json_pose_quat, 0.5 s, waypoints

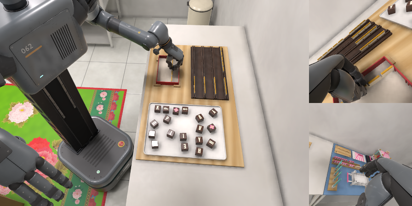R 461 -258 456, 1 -1 -100, 100 0 1, 96, tips 17 -13 122, 29 106 123, 6 107 125, -18 107 121. L 340 456 46, -13 -9 -99, -86 -48 15, 0, tips 17 -39 123, 24 -54 124, 6 -54 124, -14 -43 56. Camera 731 -229 890, -34 44 -83, 82 57 -3
{"right": {"position": [0.461, -0.258, 0.456], "rotation": [0.005, 0.706, 0.708, 0.000], "gripper": 0.096, "thumb": [0.017, -0.013, 0.122], "index": [0.029, 0.106, 0.123], "middle": [0.006, 0.107, 0.125], "ring": [-0.018, 0.107, 0.121]}, "left": {"position": [0.340, 0.456, 0.046], "rotation": [0.069, 0.861, -0.503, -0.033], "gripper": 0.000, "thumb": [0.017, -0.039, 0.123], "index": [0.024, -0.054, 0.124], "middle": [0.006, -0.054, 0.124], "ring": [-0.014, -0.043, 0.056]}}

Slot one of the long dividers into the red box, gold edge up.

{"right": {"position": [0.462, -0.258, 0.456], "rotation": [0.003, 0.708, 0.706, 0.001]}, "left": {"position": [0.340, 0.456, 0.042], "rotation": [0.074, 0.860, -0.504, -0.037], "thumb": [0.018, -0.051, 0.119], "index": [0.023, -0.048, 0.122], "middle": [0.006, -0.050, 0.122], "ring": [-0.013, -0.043, 0.057]}}
